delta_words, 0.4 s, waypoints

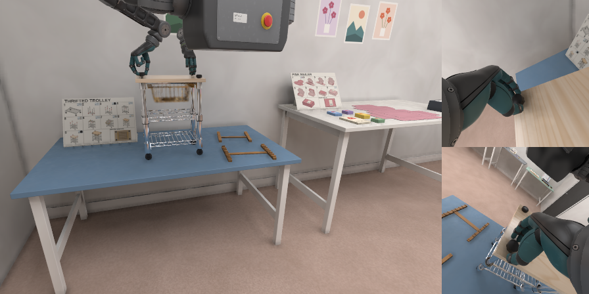R -166 85 1491, 0 100 0, 30 0 -95, 38, tips 15 20 124, 24 73 126, 6 73 125, -10 40 66. L -377 77 1229, 1 100 1, 86 -1 51, 22, tips 15 -26 125, 24 -63 126, 7 -64 125, -10 -43 55. Base. Camera 529, 1 34 94, 100 -2 0

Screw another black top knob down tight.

R right 0 open 1t500500500i500501499m500501500r500501498 L left 1 down 3 near 1 tipaway 0 close 14t503481495i497511496m500506498r500500500 B500500500
